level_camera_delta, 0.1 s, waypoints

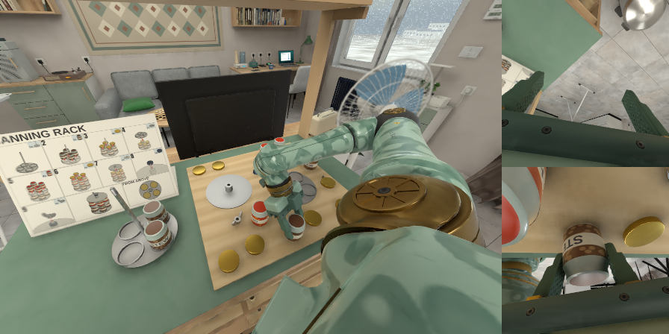R 127 443 273, 37 87 -34, 69 0 73, 54. L -459 180 -125, -33 90 27, -61 1 -79, 110. Base. Head -52 39. Camera 489, 0 63 78, 100 0 0

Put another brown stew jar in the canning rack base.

R500485500500500500488 L500500500500500501500 B500500500 E502500
